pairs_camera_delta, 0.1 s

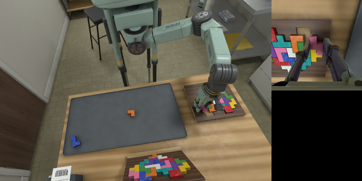R 326 76 700, 10 55 83, -99 15 1, 34. Base. Camera 704, -10 -55 -83

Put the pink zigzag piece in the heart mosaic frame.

position x=+1 y=+3 z=+4 rotation rx=-0.1 ry=+0.1 rz=+0.0 grip=-8 | base forward=+0 left=+0 turn_left=+0.0
